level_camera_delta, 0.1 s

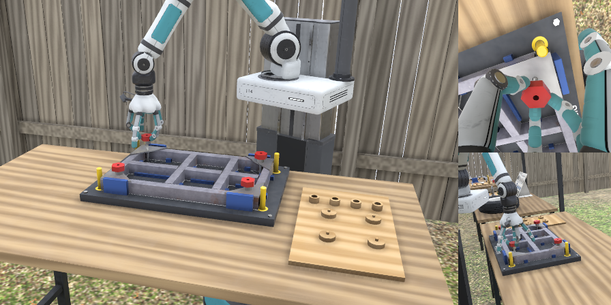R -275 503 1478, 0 100 0, 100 0 6, 33, tips 0 -24 146, 89 -29 145, 16 20 146, -13 19 145, -90 -29 145. Base. Camera 597, 1 35 94, 100 -2 0

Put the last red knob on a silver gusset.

R500505500500500500485t500520489i500500500m489482489r509486491l500500500 B500500500
